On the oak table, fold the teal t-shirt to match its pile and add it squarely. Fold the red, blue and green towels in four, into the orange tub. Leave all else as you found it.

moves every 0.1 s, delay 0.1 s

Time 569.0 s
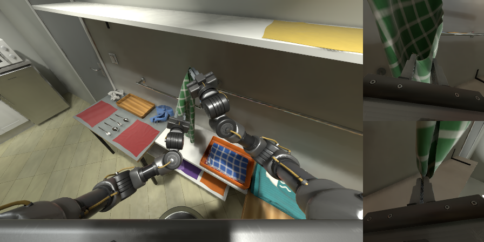C548 R511563383467486593411537474004e586613307 L498626379511517598404478515033e438635284 E500549

hold
hold
hold
L500500500500500500490
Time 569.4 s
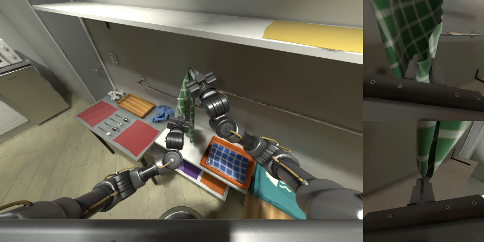C548 R511563383467486593411537474004e586613307 L498626379511517598404478515023e438635284 E500549

hold
L500500501
hold
L500500500500500500494
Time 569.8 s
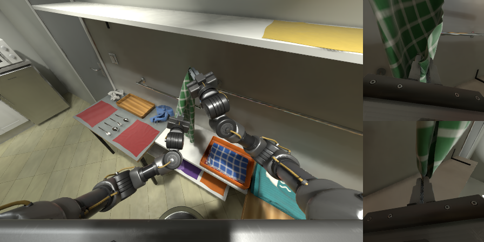C548 R511563383467486593411537474004e586613307 L498626379511517598404478515013e438635284 E500549

L500500499500500500494
L500500499500500500495
hold
hold
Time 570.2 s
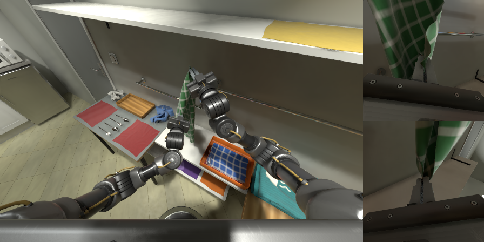C548 R511563383467486593411537474004e586613307 L498626379511517598404478515003e438635284 E500549

hold
hold
hold
L500499500
